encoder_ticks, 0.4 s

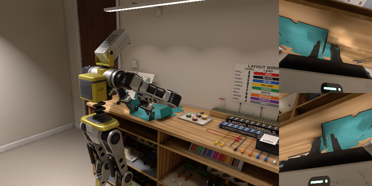R joints 54 55 -92 141 22 -84 95, 332 -157 54, 50 5 -86, 5 100 8, 34. L joints 71 34 -106 133 29 -85 105, 345 70 55, 50 -10 -86, 6 99 -8, 34. Torso joints 470. Base. Camera -851 -1157 647, 70 66 -26, 68 -73 -1
2664,2669,998,3655,2300,1096,3128,34,2852,2432,842,3562,2380,1086,3241,34,470,0,0,2048

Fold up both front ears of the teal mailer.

2562,2637,904,3655,1939,1027,3200,34,2787,2386,728,3572,2079,968,3337,34,470,0,0,2048
